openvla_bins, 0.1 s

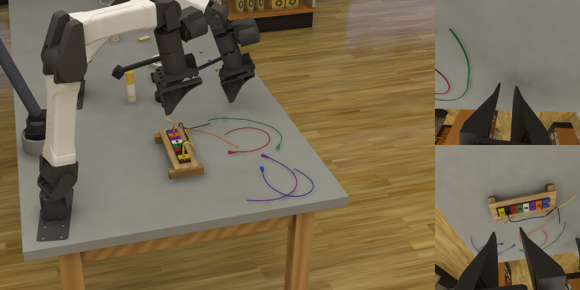R -125 -92 1649, 17 81 55, -27 -50 82, 40. L 38 -140 2003, 33 82 46, 6 -51 86, 24. Camera 960, 0 -85 -52

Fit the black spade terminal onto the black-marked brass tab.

128 128 128 128 128 128 135 128 128 128 128 128 128 82
